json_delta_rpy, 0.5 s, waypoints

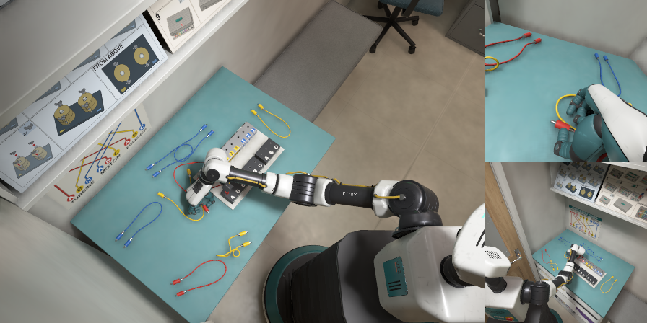R 578 -281 2, -17 25 -95, 83 55 0, 14, tips 17 27 107, 17 67 108, 6 44 74, -10 40 66, -21 39 59. Base. Camera 497 86 1272, -5 -41 -91, -100 0 5

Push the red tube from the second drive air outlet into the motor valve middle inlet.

{"arm": {"position": {"x": -1.6, "y": -5.9, "z": -2.4}, "rotation": {"roll": -0.2, "pitch": -0.2, "yaw": 2.3}, "thumb": {"thumb_x": -0.2, "thumb_y": -0.3, "thumb_z": -0.8}, "index": {"index_x": 0.3, "index_y": -0.2, "index_z": -0.1}, "middle": {"middle_x": 0.0, "middle_y": 0.1, "middle_z": 0.2}, "ring": {"ring_x": -0.8, "ring_y": -0.1, "ring_z": -0.2}, "little": {"little_x": 0.2, "little_y": -0.1, "little_z": 0.0}}, "base": {"forward": 0.0, "left": 0.1, "turn_left": 0.0}}
